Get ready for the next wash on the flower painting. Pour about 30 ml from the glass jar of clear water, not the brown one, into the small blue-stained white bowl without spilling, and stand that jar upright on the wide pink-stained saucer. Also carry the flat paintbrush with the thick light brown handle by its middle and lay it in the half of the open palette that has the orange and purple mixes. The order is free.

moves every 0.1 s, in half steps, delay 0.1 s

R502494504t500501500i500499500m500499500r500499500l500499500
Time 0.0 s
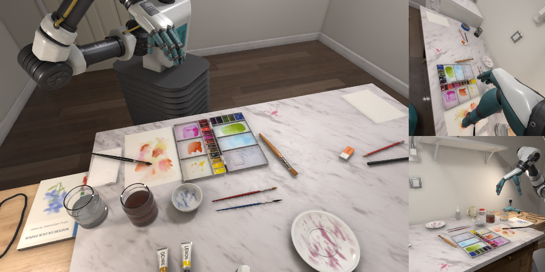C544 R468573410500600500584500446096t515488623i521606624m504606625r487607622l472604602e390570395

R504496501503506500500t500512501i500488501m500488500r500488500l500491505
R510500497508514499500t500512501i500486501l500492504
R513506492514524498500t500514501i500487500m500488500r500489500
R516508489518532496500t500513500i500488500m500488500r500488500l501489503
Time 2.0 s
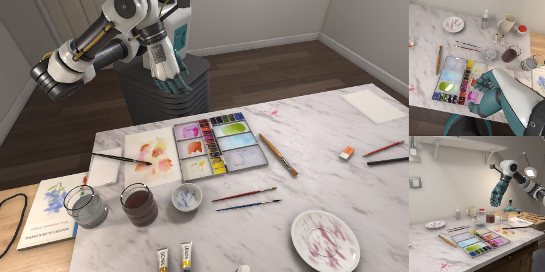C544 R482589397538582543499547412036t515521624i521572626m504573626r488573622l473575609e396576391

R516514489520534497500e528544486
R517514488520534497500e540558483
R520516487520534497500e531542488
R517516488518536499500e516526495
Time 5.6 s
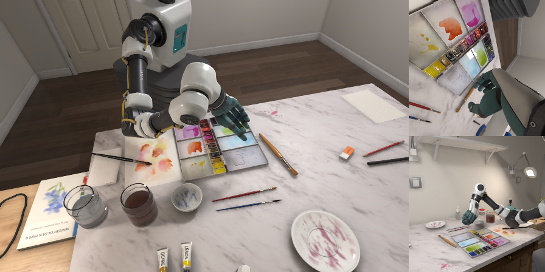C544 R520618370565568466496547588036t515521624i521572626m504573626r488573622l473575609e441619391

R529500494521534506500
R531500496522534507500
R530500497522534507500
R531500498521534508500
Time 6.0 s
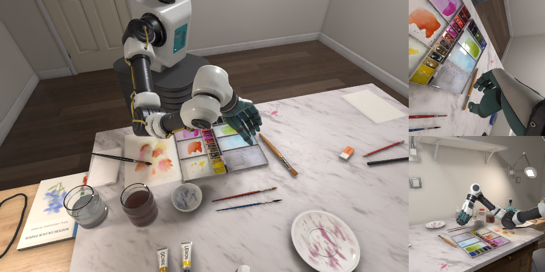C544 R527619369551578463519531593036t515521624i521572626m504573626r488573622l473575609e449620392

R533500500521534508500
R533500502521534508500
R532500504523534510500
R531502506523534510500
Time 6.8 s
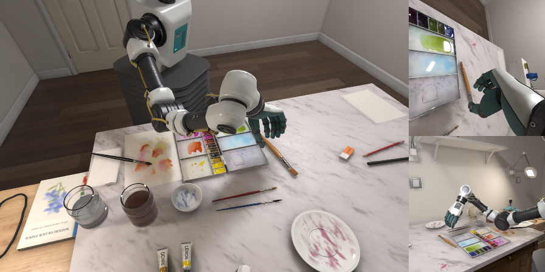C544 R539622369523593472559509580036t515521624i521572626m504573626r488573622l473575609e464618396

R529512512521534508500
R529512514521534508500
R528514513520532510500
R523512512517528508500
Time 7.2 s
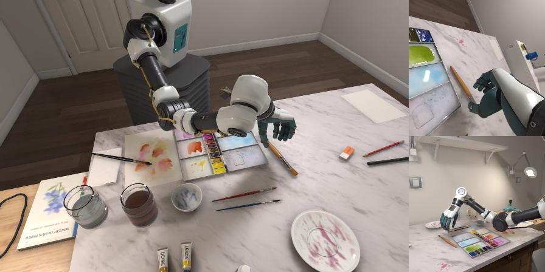C544 R545626372511598483577503564036t515521624i521572626m504573626r488573622l473575609e469618398

R516510509514522505500
hold
R502498504
hold
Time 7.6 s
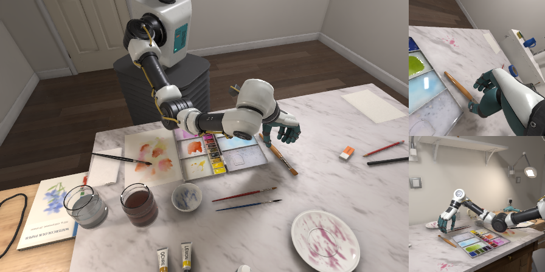C544 R547628373506599490584501554036t515521624i521572626m504573626r488573622l473575609e471618400

hold
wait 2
R498496503
R496494505
hold
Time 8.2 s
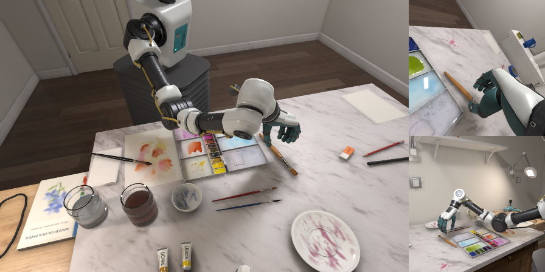C544 R547628373506599490584501555036t515521624i521572626m504573626r488573622l473575609e471618400

R499494504
hold
hold
R503500502502504501500
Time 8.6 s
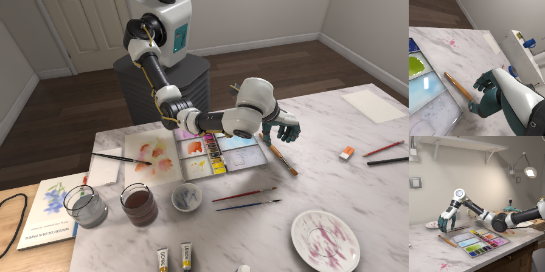C544 R547628374506599490584501555036t515521624i521572626m504573626r488573622l473575609e471618400

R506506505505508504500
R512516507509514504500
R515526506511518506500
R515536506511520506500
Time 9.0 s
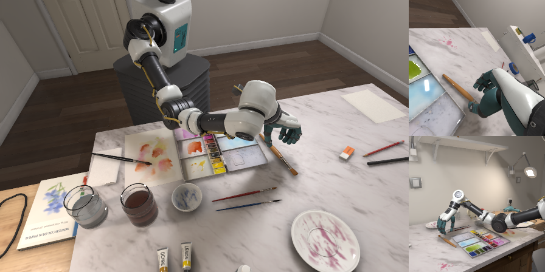C544 R549630374504600493586500550036t515521624i521572626m504573626r488573622l473575609e472618400

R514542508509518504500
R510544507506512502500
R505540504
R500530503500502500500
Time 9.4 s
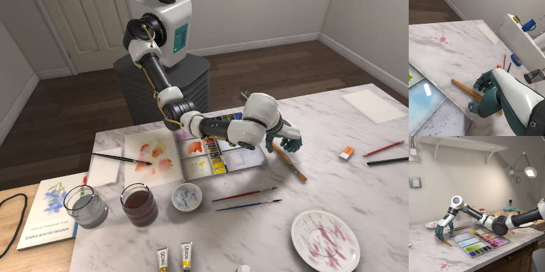C544 R551638375500600499592500540036t515521624i521572626m504573626r488573622l473575609e472622402

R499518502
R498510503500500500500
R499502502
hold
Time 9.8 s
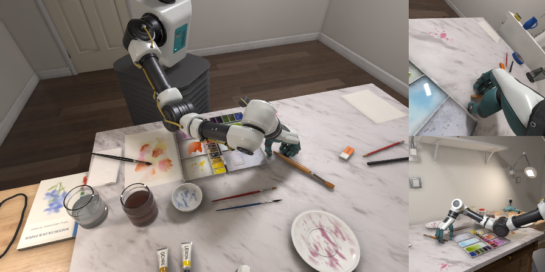C544 R552643375500600500592500539036t515521624i521572625m504572625r488573622l473575609e471624403

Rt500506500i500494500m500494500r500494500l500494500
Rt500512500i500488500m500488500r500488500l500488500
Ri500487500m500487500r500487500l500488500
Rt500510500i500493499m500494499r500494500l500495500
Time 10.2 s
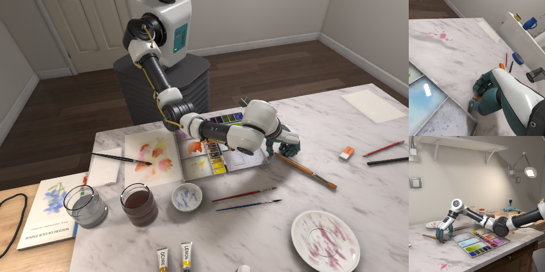C544 R552643375501600500592499539021t515529624i521566626m504564626r487565622l472566609e471623403

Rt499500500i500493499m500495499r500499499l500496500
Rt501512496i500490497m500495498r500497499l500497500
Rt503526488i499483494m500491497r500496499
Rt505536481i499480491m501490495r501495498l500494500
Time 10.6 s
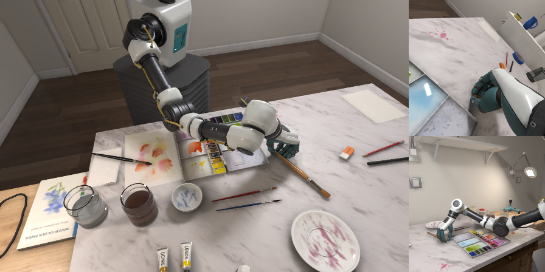C544 R552643375500600500592500539003t516538623i521554624m504557624r487560621l472560609e471623403

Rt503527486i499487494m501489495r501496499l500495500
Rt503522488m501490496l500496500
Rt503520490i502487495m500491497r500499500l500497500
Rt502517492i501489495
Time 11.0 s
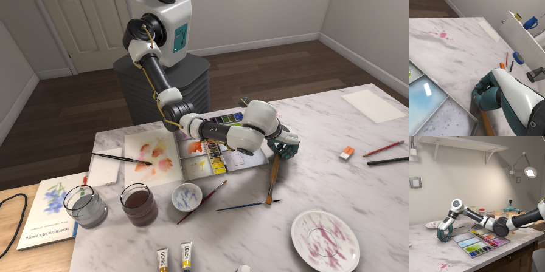C544 R552643375500600500592500539000t516546620i520552624m504557624r488555620l472555609e471623403

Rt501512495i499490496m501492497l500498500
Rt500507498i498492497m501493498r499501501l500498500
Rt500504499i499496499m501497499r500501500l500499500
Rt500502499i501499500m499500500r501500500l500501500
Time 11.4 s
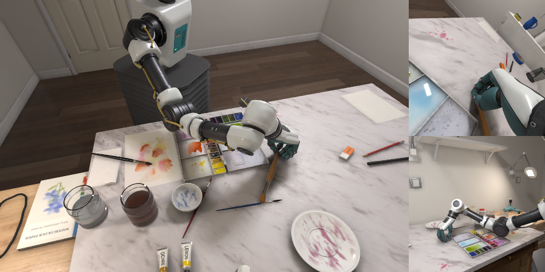C544 R552643375500600500592500539000t517545621i521553625m504556625r488555620l472552609e471623403

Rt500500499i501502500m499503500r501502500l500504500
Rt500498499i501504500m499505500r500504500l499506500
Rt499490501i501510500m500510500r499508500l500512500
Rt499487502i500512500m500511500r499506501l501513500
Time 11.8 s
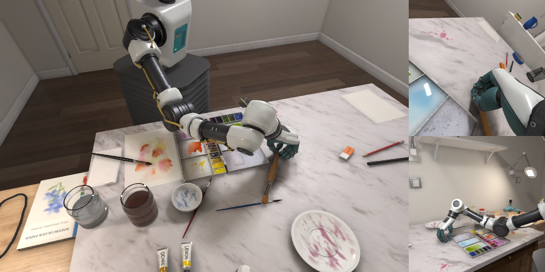C544 R552643375500600500592500539000t517543621i523555624m503559624r488559620l471557609e471623403

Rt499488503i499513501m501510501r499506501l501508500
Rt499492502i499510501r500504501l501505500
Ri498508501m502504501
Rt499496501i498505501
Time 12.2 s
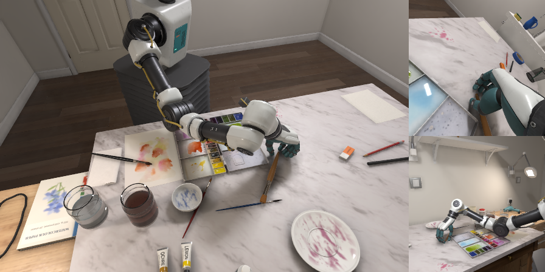C544 R552643375500600500592500539023t515530623i522568625m504569625r488566621l473568609e471623403

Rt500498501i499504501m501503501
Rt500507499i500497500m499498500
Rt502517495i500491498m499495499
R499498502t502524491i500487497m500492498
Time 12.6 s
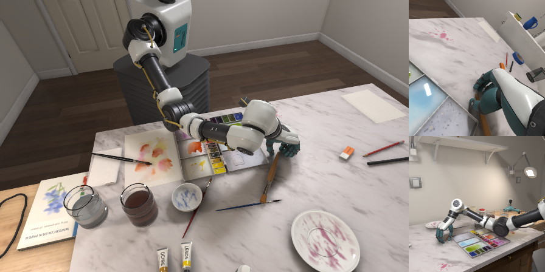C544 R552643375500600500592500539022t515533623i520569625m504570625r488566621l473569609e471623403

R498486503t501514494e499488502
R498466503498500499500t498482505i501505502m500500501e498464503
R498444503e498440506
R499506504500500500500e498490506
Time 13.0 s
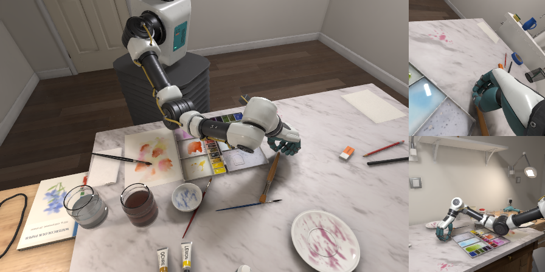C544 R552641375500600500592500539003t516545619i521561624m505564624r488566621l473569609e471621404

R499534504e504536495
hold
hold
hold
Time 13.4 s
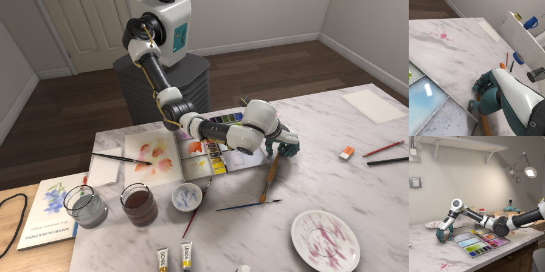C544 R552643375500600500592500539024t515527624i521566625m504566625r488566621l473569609e471623404

hold
Rt500494501i499508502m500495497r500498499
Rt500482502i498521502m501483483r501485490l501493498
Rt500469500i495532499m501478465r502473470l505478485
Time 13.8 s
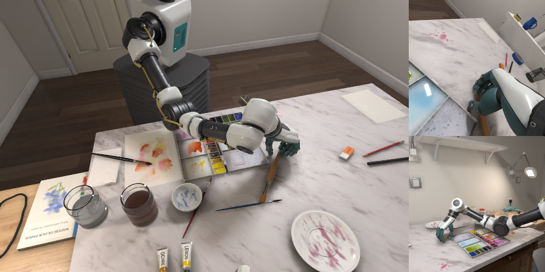C544 R551642376500600500592500539029t515523625i521572627m504562623r488565620l473569609e471622403

Rt500469497i495529496m501487461r502477458l507471467
Rt501478497m500496470r501490462l504480456
Rt501488497m501499488r500500480l501493471
Rt501493498m501499494r500502490l500500488
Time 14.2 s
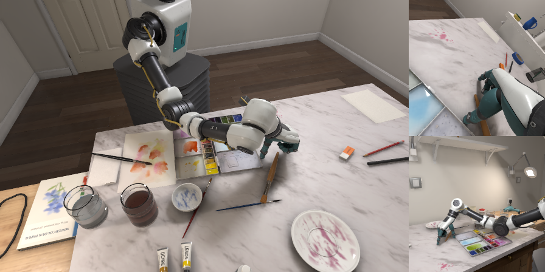C544 R552642375500600500592500539069t515491624i516605624m505544578r490538573l479538568e471622403

Rm501500497l501500498
Rt501497499r500501497l501500498
Rr500500498
hold
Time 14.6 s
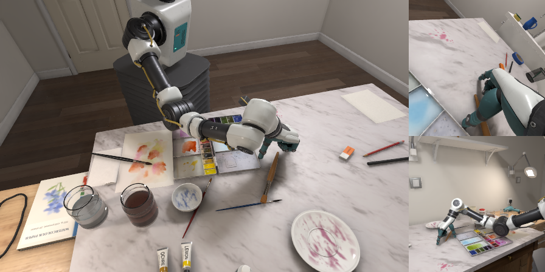C544 R552642375500600500592500539073t515487622i515605623m506544574r490540567l479538562e471622403

Rl500500499
hold
Rt501500499
Rl500501499
Rt501501500
Rt500501501
Rt499501501
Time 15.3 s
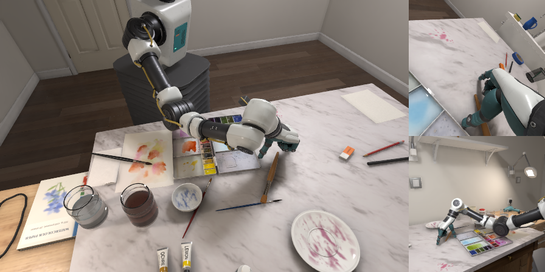C544 R551642375500600500592500539073t516487622i515605623m506544574r490540566l479539560e471622403

Rt500500501
hold
hold
Rt499500500
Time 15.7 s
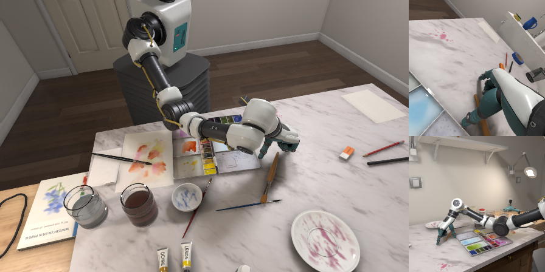C544 R551642375500600500592500539072t516488623i515605623m506544574r490540566l479539560e471622403

hold
hold
hold
hold
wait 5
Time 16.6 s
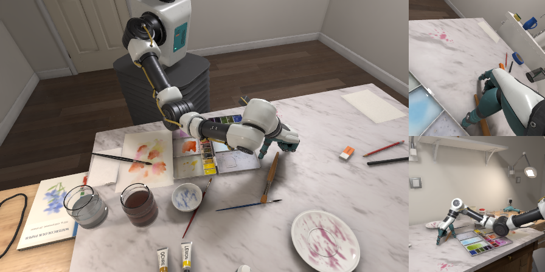C544 R551642375500600500592500539072t515488623i515605623m506544574r490540566l479539560e471622403

hold
hold
hold
hold
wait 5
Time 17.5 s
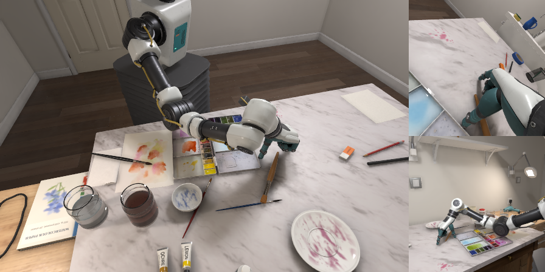C544 R551642375500600500592500539072t515488623i515605623m506544574r490540566l479539560e471622403

hold
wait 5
R499490502
R499474502e502476501
R499452502498500499500e499452504
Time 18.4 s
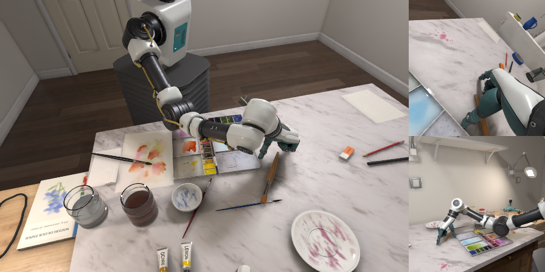C544 R551642375500600500592500539072t515488623i515605623m506544574r490540566l479539560e471622403

R499436504e500434507
R498438506e500430507
R499450504e501434508
R500458503e498438509
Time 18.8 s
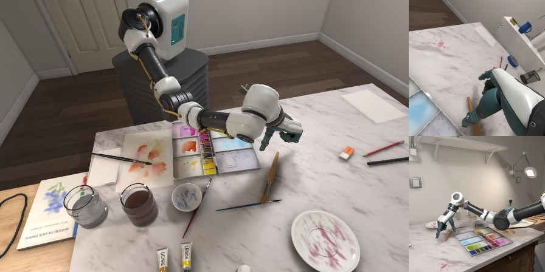C544 R551631375501600499592500539072t515488623i515605623m506544574r490540566l479539560e471611404

R500460503e498438509
R500456503e498436509
R499462502e498438509
R499476502e498446509
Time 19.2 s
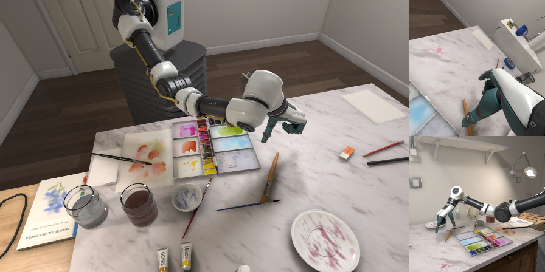C544 R552622375501600499592500539072t515488623i515605623m506544574r490540566l479539560e471599406

R499492502502500501500
R499502504
hold
hold
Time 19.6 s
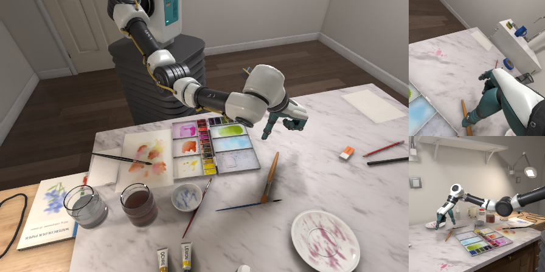C544 R551620375500600500592500539072t515488623i515605623m506544574r490540566l479539560e470592408

R499490502
hold
hold
hold
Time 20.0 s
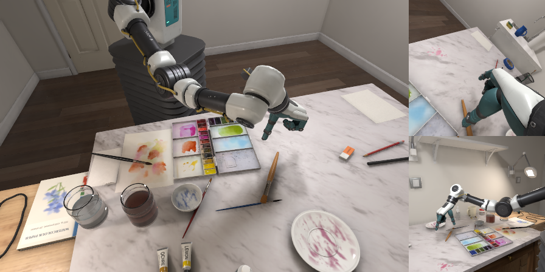C544 R551620375500600500592500539072t515488623i515605623m506544574r490540566l479539560e470592407

hold
hold
hold
hold
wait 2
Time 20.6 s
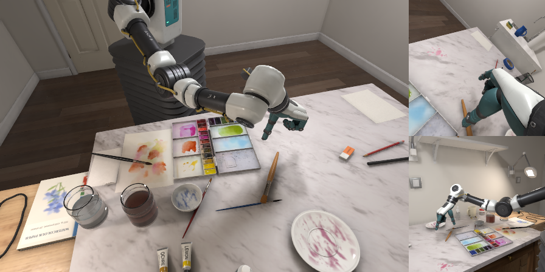C544 R551620375500600500592500539072t515488623i515605623m506544574r490540566l479539560e470592407

hold
hold
hold
hold
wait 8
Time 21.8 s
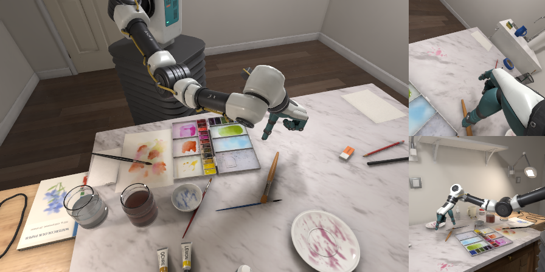C544 R551620375500600500592500539072t515488623i515605623m506544574r490540566l479539560e470592407

hold
hold
hold
hold
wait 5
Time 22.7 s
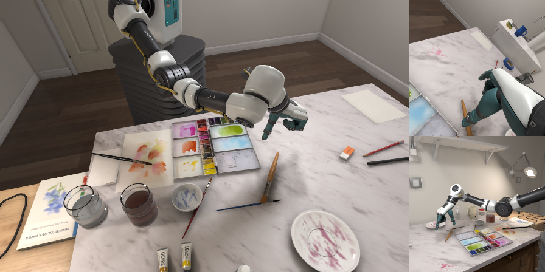C544 R551620375500600500592500539072t515488623i515605623m506544574r490540566l479539560e470592407

hold
hold
hold
hold
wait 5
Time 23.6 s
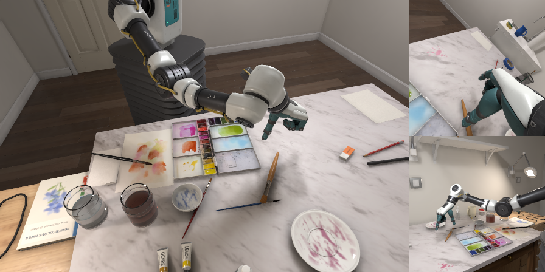C544 R551620375500600500592500539072t515488623i515605623m506544574r490540566l479539560e470592407

hold
hold
hold
hold
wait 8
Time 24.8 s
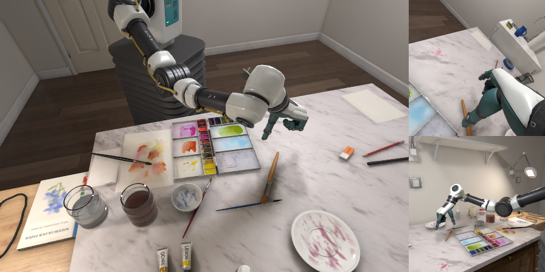C544 R551620375500600500592500539072t515488623i515605623m506544574r490540566l479539560e470592407

hold
hold
hold
hold
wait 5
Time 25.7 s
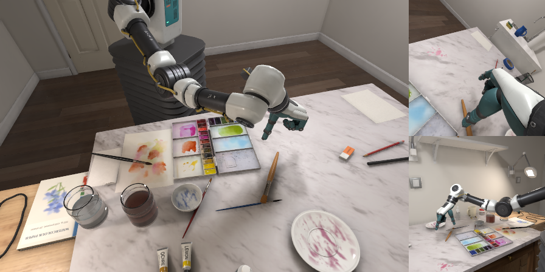C544 R551620375500600500592500539072t515488623i515605623m506544574r490540566l479539560e470592407

hold
hold
hold
hold
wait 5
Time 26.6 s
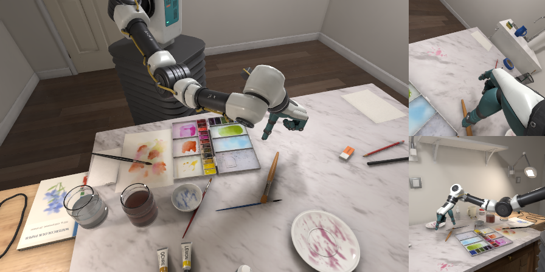C544 R551620375500600500592500539072t515488623i515605623m506544574r490540566l479539560e470592407

hold
hold
hold
hold
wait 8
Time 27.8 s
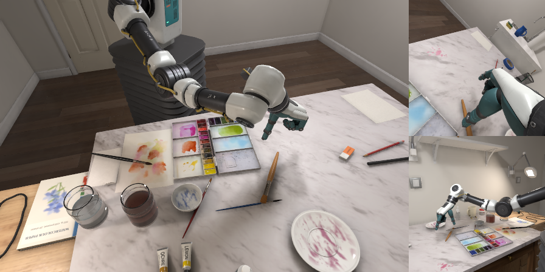C544 R551620375500600500592500539072t515488623i515605623m506544574r490540566l479539560e470592407

hold
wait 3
R505498496498502496500t500509501i500485501
R514500488496506492500t500512502i500481497
R526504475494510485500t500513501i500484493
